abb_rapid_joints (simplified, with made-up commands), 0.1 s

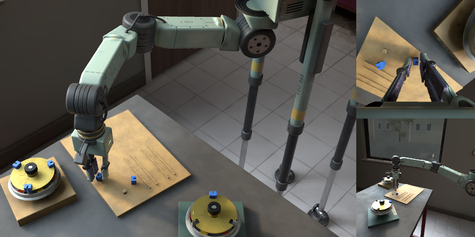R joints 12 100 -86 70 -82 97 5, 792 249 863, 0 0 -100, 81 -59 0, 21. Torso joints 574. Base. Camera 889 1048 1780, -27 -68 -68, -93 37 0
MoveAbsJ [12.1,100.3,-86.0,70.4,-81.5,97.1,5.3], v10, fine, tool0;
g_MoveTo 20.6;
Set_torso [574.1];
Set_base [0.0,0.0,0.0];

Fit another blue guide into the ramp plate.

g_MoveTo 0.3;
